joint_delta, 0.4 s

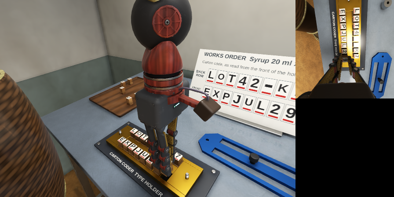R joints 65 16 51 99 0 14 -131, 212 -385 77, 0 1 -100, 92 -40 -1, 19. Torso joints 411. Base. Camera -24 -451 370, 81 33 -49, 32 -94 -9

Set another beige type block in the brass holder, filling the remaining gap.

R501507504495500492500492 B500500500
